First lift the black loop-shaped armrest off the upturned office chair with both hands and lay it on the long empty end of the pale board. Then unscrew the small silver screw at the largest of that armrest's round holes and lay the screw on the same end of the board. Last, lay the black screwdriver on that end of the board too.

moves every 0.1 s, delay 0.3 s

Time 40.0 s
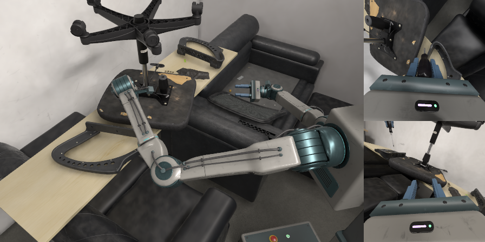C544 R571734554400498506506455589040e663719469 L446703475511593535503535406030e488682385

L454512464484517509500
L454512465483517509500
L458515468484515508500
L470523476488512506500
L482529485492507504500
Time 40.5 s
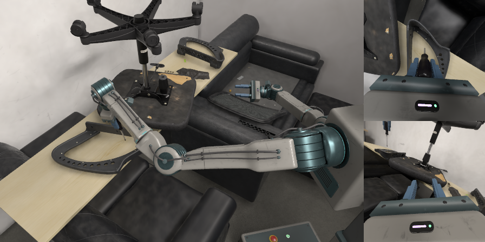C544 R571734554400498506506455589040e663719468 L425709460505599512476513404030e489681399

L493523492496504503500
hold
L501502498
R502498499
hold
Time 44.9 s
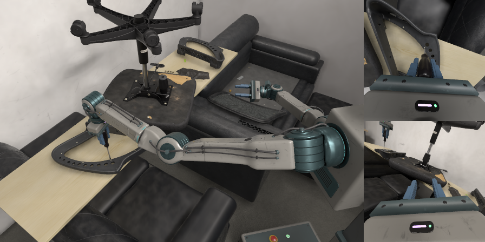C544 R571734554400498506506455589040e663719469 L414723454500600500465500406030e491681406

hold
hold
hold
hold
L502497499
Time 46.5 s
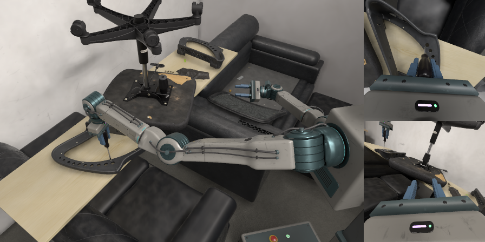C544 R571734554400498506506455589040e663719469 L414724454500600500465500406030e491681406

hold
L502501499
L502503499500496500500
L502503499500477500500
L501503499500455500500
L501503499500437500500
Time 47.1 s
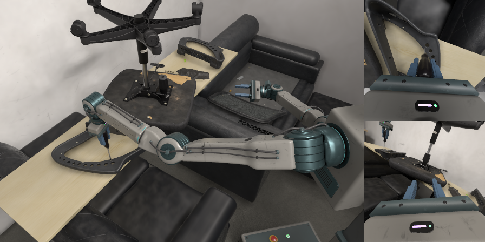C544 R571734554400498506506455589040e663718469 L414725454500600500466500406030e491681407

L501503499500430499500
L501503499500427500500
L501503499500427499500
L501503499500427500500
L500503498500427500500
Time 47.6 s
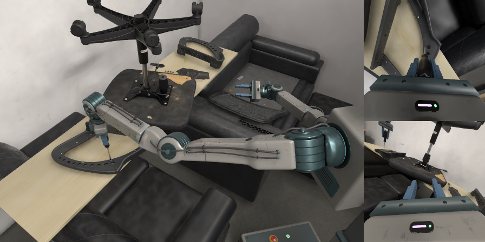C544 R571734554400498506506455589040e663718469 L414724454500600500543500410030e491681407

L501503498500427500500
L500503498500426500500
L501503498500427500500
L501503498500427499500
L501503497500427500500
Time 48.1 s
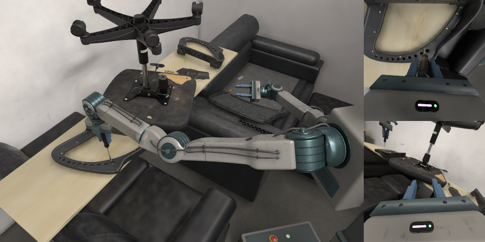C544 R571734554400498506506455589040e663718469 L414724454500600500600500492030e491680407

L501503497500426500500
L502503497500426500500
L502503498500427500500
L502503498500427500500
L502503498500427500500
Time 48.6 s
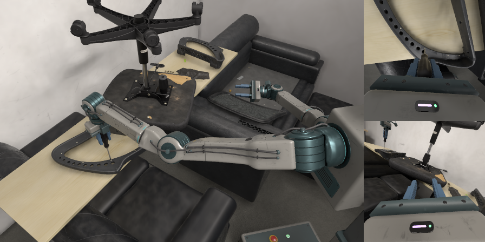C544 R571734554400498506506455589040e663718469 L414724453500600500557500582030e491680407

L503503498500427500500
L503503498500427500500
L503503499500427500500
L503503499500427499500
L502503499500427500500
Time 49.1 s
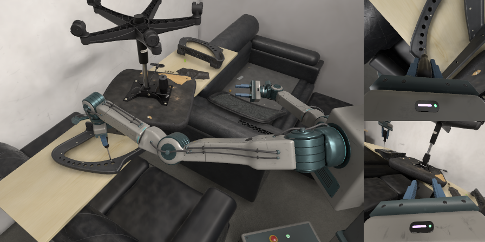C544 R571734554400498506506455589040e663718469 L414724453499600500458500591030e491681406

L502503499500427500500
L502503500500427500500
L502503500501426500500
L502503500501426500500
L502503500500430500500
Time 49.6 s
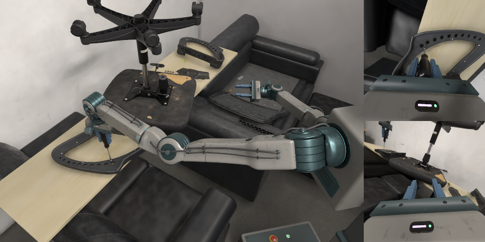C544 R571734554400498506506455589040e663718469 L414724453500600499400500510030e491681406

L501503500500450500500
hold
hold
hold
hold
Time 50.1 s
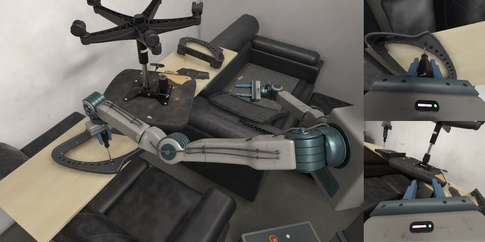C544 R571734554400498506506455589040e663718469 L414724454500600500426500433030e491681406

L501503499500499500500
hold
L502502499
L502500499
L502499499500512500500
L501499498500534500500
L501499498500554500500
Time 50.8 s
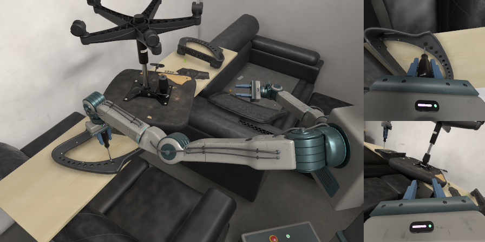C544 R571734554400498506506455589040e663718469 L414724454500600500427500431030e491681406

L502499497500566500500
L502499498500571500500
L501499498500572500500
L501499498500572500500
L501499498500572500500
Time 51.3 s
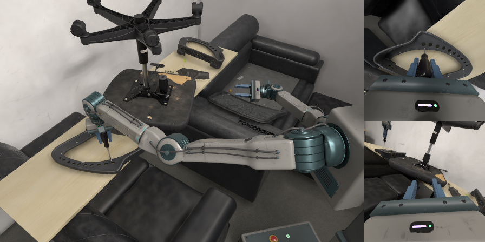C544 R571734554400498506506455589040e663719469 L414724453500600500400500494030e491681406

L501499498500572501500
L501499498500572500500
L501499498500572500500
L501499499500572500500
L501499499500572501500
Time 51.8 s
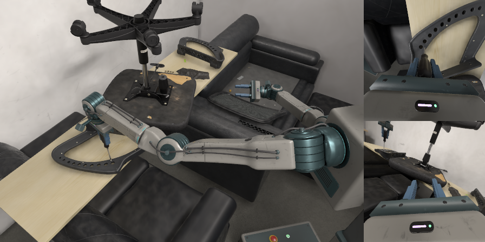C544 R571734554400498506506455589040e663719469 L414724453500600500445500583030e491681406

L501499500500572501500
L501499500500572500500
L501499500500572500500
L502499500500572500500
L502499500500572501500
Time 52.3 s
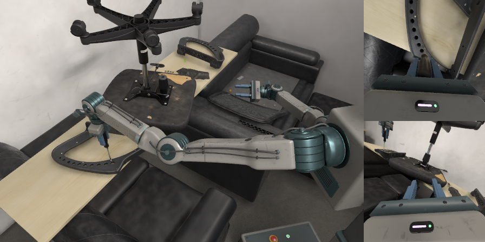C544 R571734554400498506506455589040e663719469 L413724453500600500543500590030e491680406

L502499499500572501500
L502499499500572500500
L502499499500572500500
L503499500500572500500
L503499500500572501500
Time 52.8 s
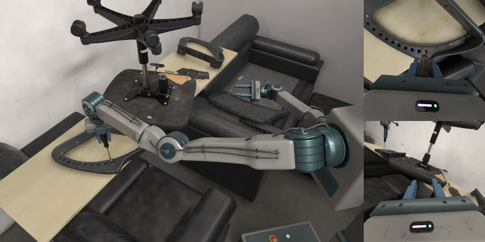C544 R571734554400498506506455589040e663719469 L413724454500600500600500508030e491680407

L503499499500572501500
L503499499500572500500
L503499498500572500500
L503499498500572500500
L503499498500573500500
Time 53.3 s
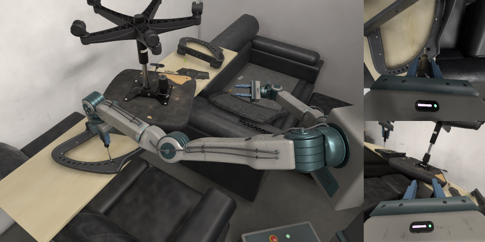C544 R571734554400498506506455589040e663719469 L414724454500600500558500418030e491680407

L503499498500560500500
L502499498500538500500
hold
hold
hold
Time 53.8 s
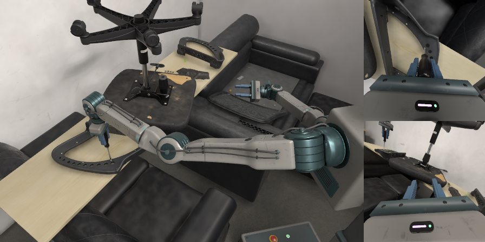C544 R571734554400498506506455589040e663719469 L414724454500600500471500404030e491681406

L502499499
hold
L502501499
L502503499500497500500
L502503499500477500500
L501503499500455500500
L501503499500438500500
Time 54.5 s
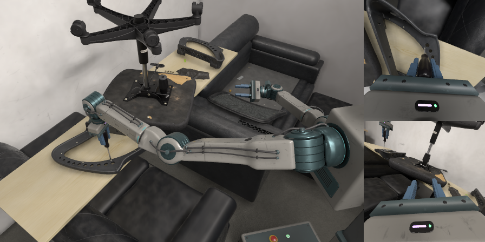C544 R571734554400498506506455589040e663718469 L414724454500600500467500405030e491681407

L500503499500430500500
L500503499500428500500
L500503499500427500500
L501503499500427499500
L501503499500426499500
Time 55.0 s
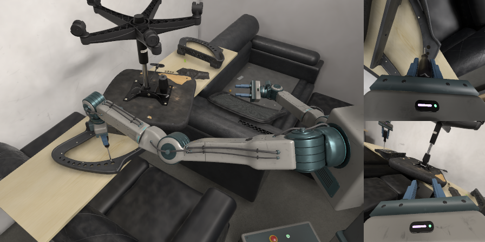C544 R571734554400498506506455589040e663718469 L414724454500600500545501410030e491681407

L501503499500426499500
L501503498500427500500
L501503498500427500500
L501503498500427500500
L501503498500427500500
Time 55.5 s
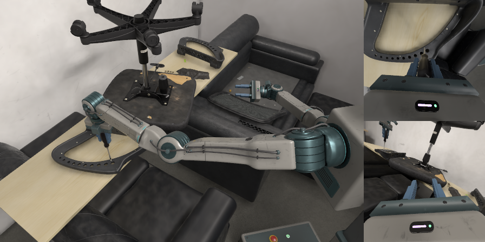C544 R571734554400498506506455589040e663718469 L414724454500600500600500493030e491680407

L501503498500427500500
L502503498500427500500
L502503498500426500500
L502503498500426500500
L502503498500427499500
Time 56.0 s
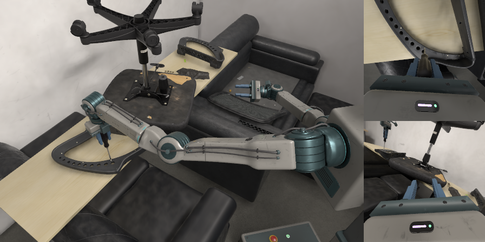C544 R571734554400498506506455589040e663718469 L414724453499600500557500582030e491680407

L502503498500427499500
L502503498500427500500
L503503499500427500500
L503503499500427500500
L502503499500426500500
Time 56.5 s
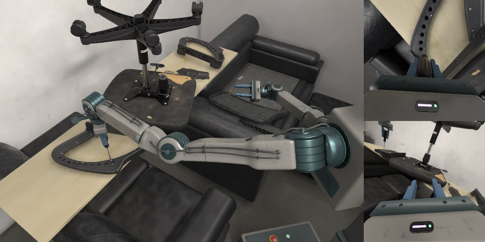C544 R571734554400498506506455589040e663718469 L414724453500600500457500590030e491681406

L502503499500426499500
L502503500500426499500
L502503500500427500500
L502503500500427500500
L502503500500431500500
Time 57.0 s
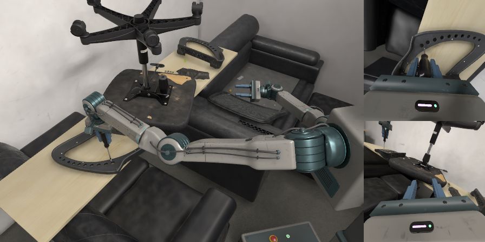C544 R571734554400498506506455589040e662718469 L414724453500600500400500508030e491681406

L501503500500450500500
L501503500500472500500
hold
hold
hold
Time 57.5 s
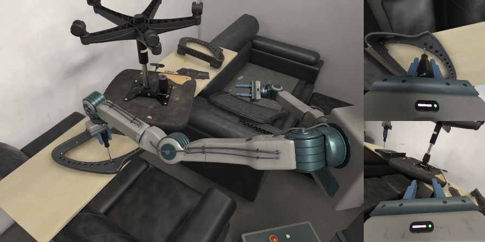C544 R571734554400498506506455589040e663718469 L414724454500600500426500432030e491681406

hold
L501501499
L501499499500503500500
L501499499500522500500
L501499498500545500500
L502499498500562500500
L502499498500569500500
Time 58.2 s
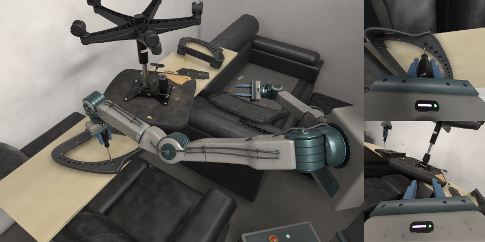C544 R571734554400498506506455589040e663718469 L414724454500600500426500432030e491681406

L501499498500572500500
L501499498500572500500
L501499498500572500500
L501499498500572500500
L501499498500572500500
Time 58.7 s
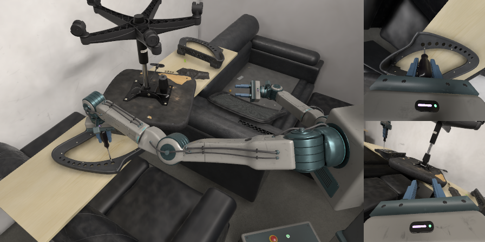C544 R571734554400498506506455589040e663719469 L414724453500600500401500514030e491681406

L501499498500572500500
L501499499500572500500
L501499499500572500500
L501499499500572500500
L502499499500573500500
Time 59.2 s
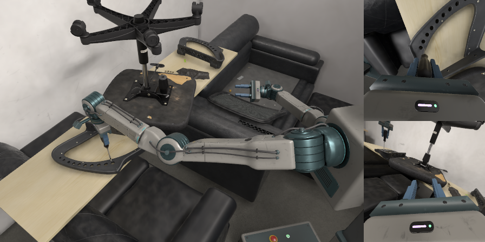C544 R571734554400498506506455589040e663719469 L414724453500600500462500593030e491681406

L502499499500573500500
L502499500500572501500
L502499500500572501500
L502499500500572501500
L502499500500572500500
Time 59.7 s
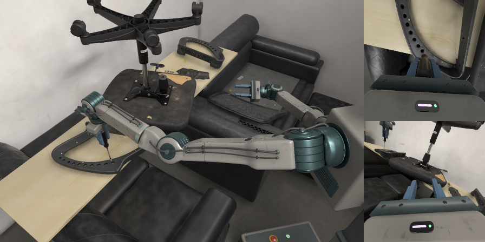C544 R571734554400498506506455589040e663719469 L413724453500600500561500579030e491680406

L502499500500572500500
L502499500500572500500
L503499499500572501500
L503499499500572501500
L503499499500572500500
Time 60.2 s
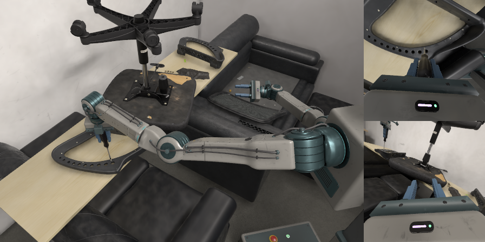C544 R571734554400498506506455589040e663719469 L414724454500600500599500488030e491680407

L502499498500573500500
L503499499500573500500
L503499498500572500500
L503499498500568500500
L502499498500549500500
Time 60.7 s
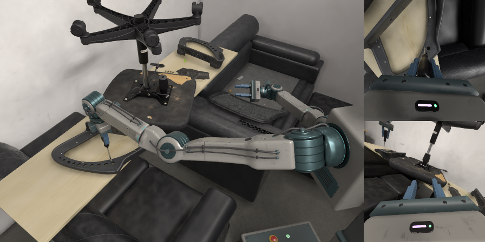C544 R571734554400498506506455589040e663719469 L414724454501600500539500408030e491680407

L502499498500527500500
hold
hold
hold
hold
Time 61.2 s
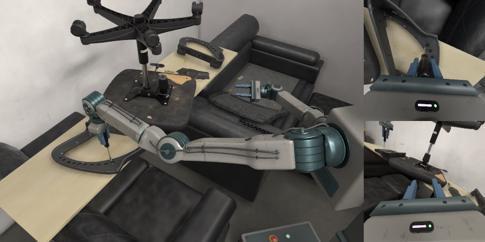C544 R571734554400498506506455589040e663719469 L414724454501600500468500405030e491680407

L502501499
L502503499500497500500
L502503499500477500500
L501503499500455500500
L501503499500438500500
L500503499500430500500
L500503499500428500500
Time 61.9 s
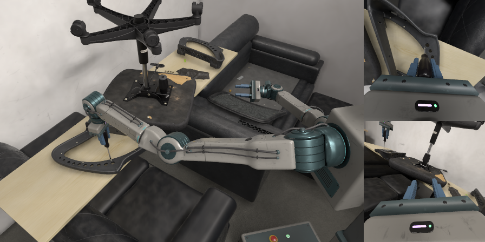C544 R571734554400498506506455589040e663718469 L414724454500600500479500402030e491680407

L500503499500427500500
L501503499500427500500
L501503499500427500500
L501503499500427499500
L501503499500427499500
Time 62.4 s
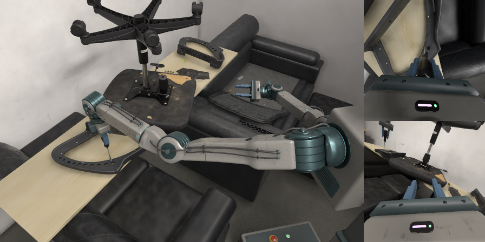C544 R571734554400498506506455589040e663718469 L414724454500600500570500428030e491680407

L501503499500426500500
L501503498500426500500
L501503498500427500500
L501503497500427500500
L501503498500427500500
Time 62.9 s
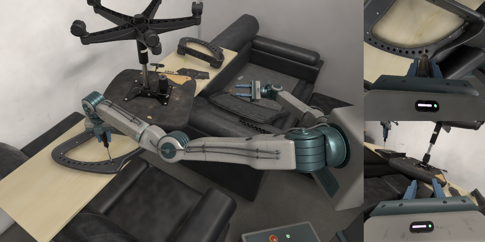C544 R571734554400498506506455589040e663718469 L414723454500600500597500524030e491680407

L502503498500426500500
L502503498500427500500
L502503498500427500500
L502503498500427500500
L502503499500426500500
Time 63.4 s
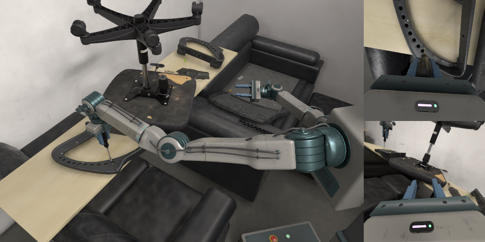C544 R571734554400498506506455589040e663718469 L414723453500600500528500596030e491680406

L503503499500426499500
L503503499500427499500
L503503500500427500500
L502503500500427500500
L502503500500427500500
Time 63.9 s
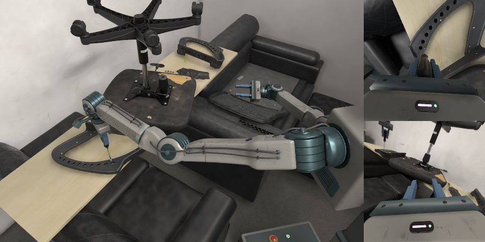C544 R571734554400498506506455589040e663718469 L414723453500600500431500573030e491681406

L502503500500427500500
L502503500500427500500
L501503500500430500500
L501503500500450500500
L501503499500472500500
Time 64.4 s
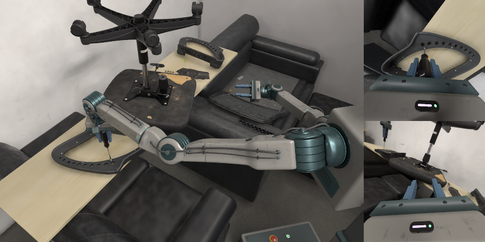C544 R571734554400498506506455589040e663718469 L414723453500600500402500478030e491681406

hold
L501503499
hold
hold
L501501499
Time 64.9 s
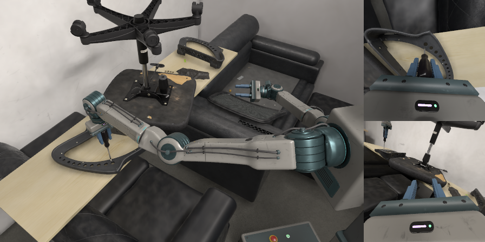C544 R571734554400498506506455589040e663718469 L414723454500600500428500431030e491681406

L501499499500503500500
L501499499500522500500
L501499498500544500500
L502499498500562500500
L502499498500569500500
L501499498500572500500
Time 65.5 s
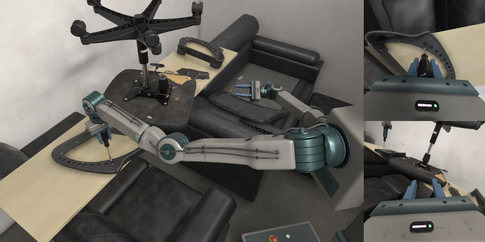C544 R571734554400498506506455589040e663718469 L414723454500600500415500447030e491681406

L501499498500572500500
L501499498500572500500
L501499498500572501500
L501499498500572500500
L501499499500572500500
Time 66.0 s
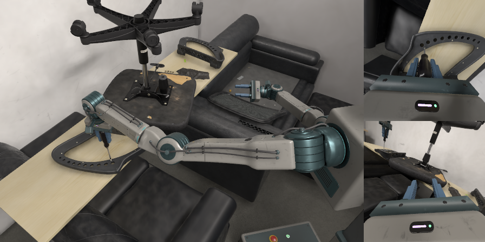C544 R571734554400498506506455589040e663719469 L414723453500600500410500544030e491681406

L501499499500572500500
L501499499500573500500
L501499499500573500500
L501499499500573500500
L502499499500572501500
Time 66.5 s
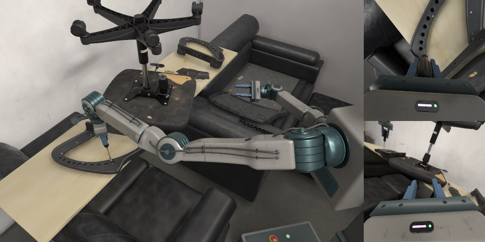C544 R571734554400498506506455589040e663719469 L414723453500600500492500600030e491680406

L502499500500572501500
L502499500500572501500
L502499500500572500500
L502499500500572500500
L502499499500572500500
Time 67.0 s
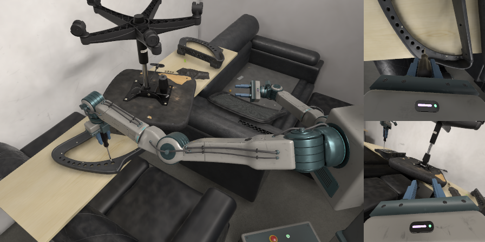C544 R571734554400498506506455589040e663719469 L413723454500600500582500557030e491680407

L503499499500572501500
L503499499500572501500
L503499499500573501500
L502499499500573500500
L502499499500572500500
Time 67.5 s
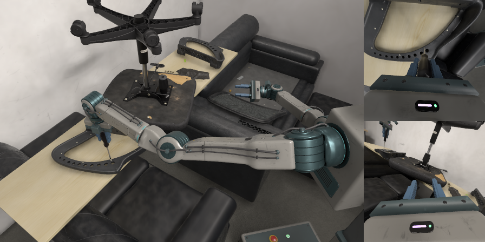C544 R571734554400498506506455589040e663719469 L414723454500600500591500458030e491680407

L503499499500572500500
L503499499500572501500
L503499498500569500500
L502499498500549500500
L502499498500527500500
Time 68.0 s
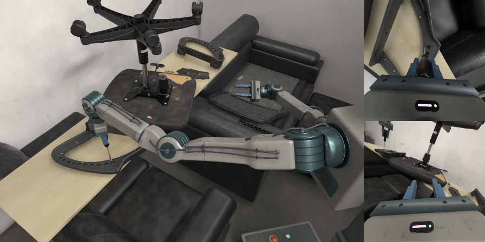C544 R571734554400498506506455589040e663719469 L414723454500600500509500400030e491680407

hold
hold
hold
hold
L502501499
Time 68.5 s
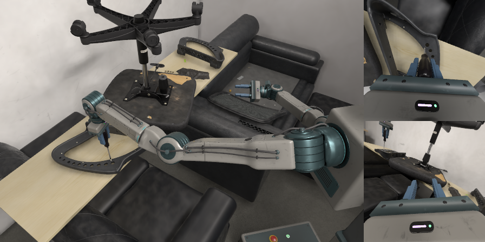C544 R571734554400498506506455589040e663719469 L414723454500600500466500406030e491680407

L502503499500496500500
L502503499500477500500
L501503499500455500500
L501503499500438500500
L500503500500430500500
L500503499500427500500
L500503499500427500500
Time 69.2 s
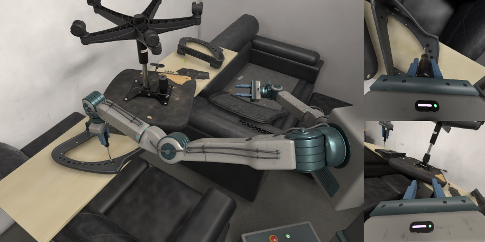C544 R571734554400498506506455589040e663718469 L414723454500600500495500400030e491680407

L500503499500427500500
L500503499500427499500
L501503499500426499500
L501503499500426500500
L501503498500427500500
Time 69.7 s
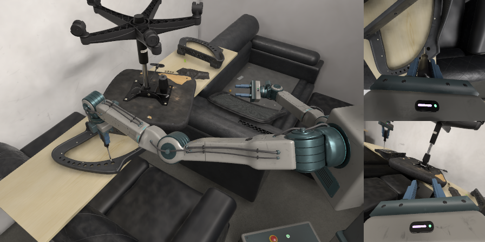C544 R571734554400498506506455589040e663718469 L414723454500600500583500444030e491680407

L501503498500427500500
L501503498500427500500
L501503498500426500500
L502503498500426500500
L502503498500426500500
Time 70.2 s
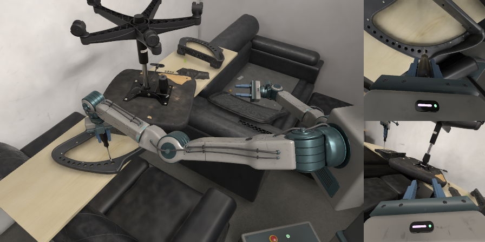C544 R571734554400498506506455589040e663718469 L414723454500600500590500543030e491680407

L502503498500427500500
L502503498500427500500
L502503498500427500500
L502503498500427500500
L502503499500427499500
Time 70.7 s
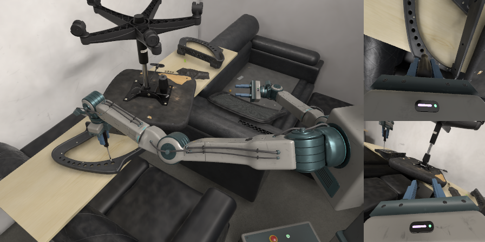C544 R571734554400498506506455589040e663718469 L414723453499600500508500600030e491680406

L502503499500426499500
L502503499500426500500
L503503500500426500500
L502503500500427500500
L502503500500427500500
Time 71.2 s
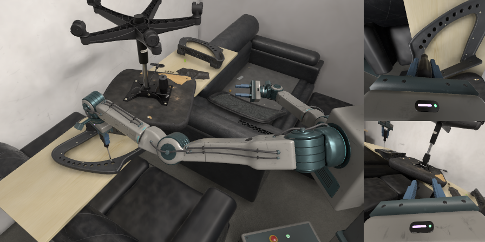C544 R571734554400498506506455589040e663718469 L414723453500600500418500557030e491680406

L502503500500427500500
L501503500500430500500
L501503500500450500500
L501503500500472500500
hold
